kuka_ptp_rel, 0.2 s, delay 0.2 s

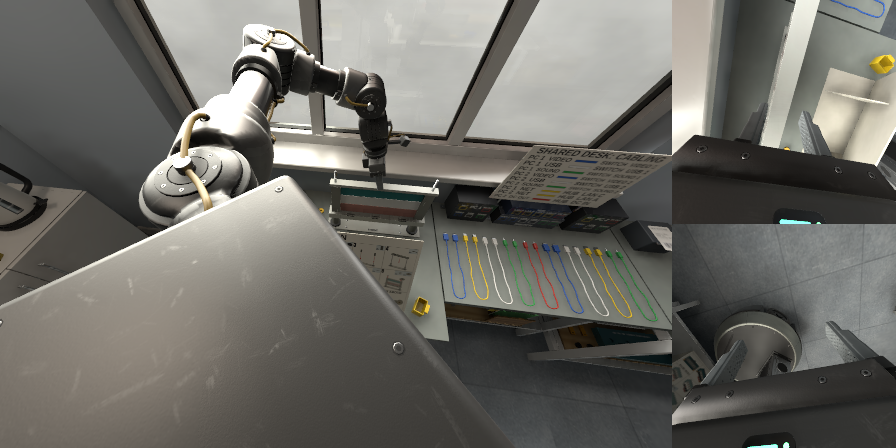R joints 14 48 -117 81 7 -31 149, 60 -402 654, -1 0 -100, -71 -71 1, 110. L joints 92 60 -111 98 -57 -1 -93, 527 416 1049, 18 -16 -97, -65 -76 0, 44. Torso joints 924. Base. Head 55 57. Camera 92 57 1607, 32 45 -84, 82 -58 0

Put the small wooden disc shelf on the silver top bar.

R: PTP_REL {A1 0.03, A2 0.01, A3 0.01, A4 -0.03, A5 -0.06, A6 0.06, A7 0.03}
L: PTP_REL {A1 0.83, A2 4.62, A3 0.20, A4 6.99, A5 -5.16, A6 -2.31, A7 8.85}
